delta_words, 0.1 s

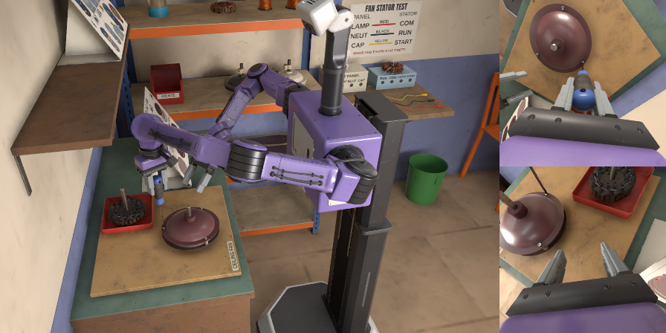R -217 902 1258, -47 71 -52, -74 0 68, 66. L -292 768 1059, -1 100 1, -77 0 -64, 33. Base. Camera 988, -1 55 84, 100 1 0

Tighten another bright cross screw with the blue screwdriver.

R left 1 L down 2 tipaway 0 close 33 B500500500
